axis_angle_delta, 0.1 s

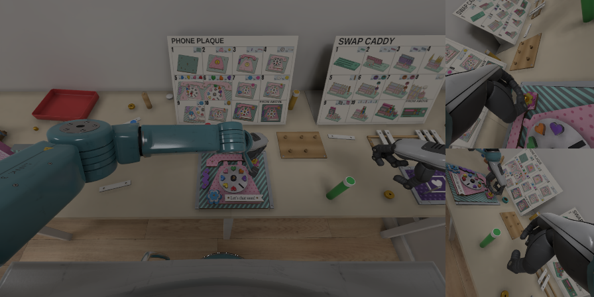R 337 -392 953, 1 0 -100, 86 50 0, 17, tips 17 24 107, 17 70 107, 6 44 74. L 457 -100 819, 0 0 -100, -71 71 0, 0, tips 18 -40 106, 20 -50 107, 7 -45 63. Base. Head 0 57. Camera 125 0 1388, 54 0 -84, 0 -100 0

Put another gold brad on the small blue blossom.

right position: 0.0 0.0 0.0; gripper: 1.8; thumb: 0.0 0.0 0.0; index: 0.0 0.0 0.0; middle: 0.0 0.0 0.0
left position: 0.0 0.0 0.3; gripper: 0.0; thumb: 0.2 -1.2 -0.7; index: 0.2 1.0 -0.6; middle: 0.0 0.0 0.0
base: 0.0 0.0 0.0
